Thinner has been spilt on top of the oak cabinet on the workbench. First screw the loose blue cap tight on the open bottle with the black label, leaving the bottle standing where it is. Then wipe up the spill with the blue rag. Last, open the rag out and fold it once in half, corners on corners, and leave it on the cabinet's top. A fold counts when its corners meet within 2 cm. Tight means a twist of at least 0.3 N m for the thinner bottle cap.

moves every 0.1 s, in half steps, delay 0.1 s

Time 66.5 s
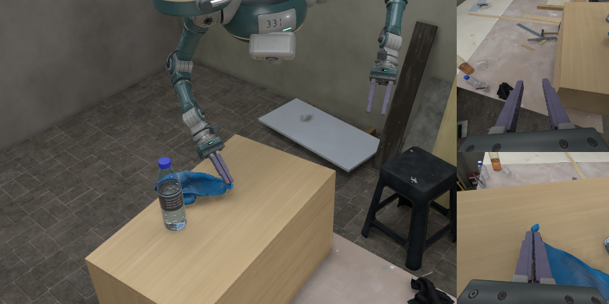C536 R480779587545564437419500442002e441717674 L595741615470564429408500539034e621670702

R550518515500482500500
R550516515500480500500
R552514517502480500500
R552510517502480500500
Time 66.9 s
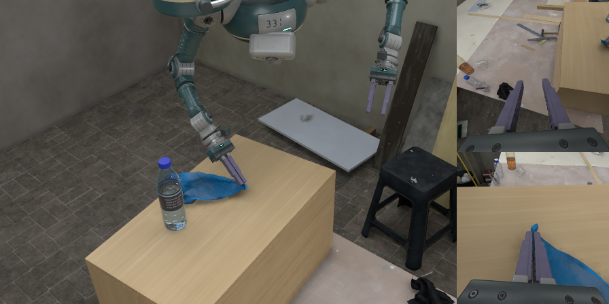C536 R491783590552564443427500432002e442719671 L595741615470564429408500539034e621670702

R552508515500480500500
R552506515500480500500
R547504513500482500500
R531502510500488500500
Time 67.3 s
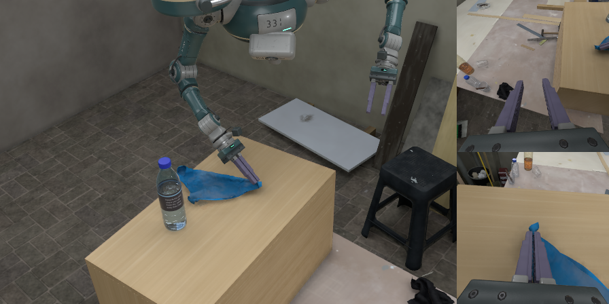C536 R501784593559564451437500423002e444720667 L595741615470564429408500539034e621670702

hold
hold
hold
R519500504500492500500
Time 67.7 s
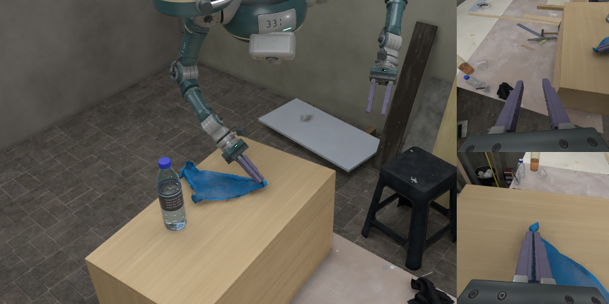C536 R504784594561564453440500420002e445720666 L595741615470564429408500539034e621670702

R539500511500484500500
R549498513500482500500
R550498515500482500500
R550498515500482500500
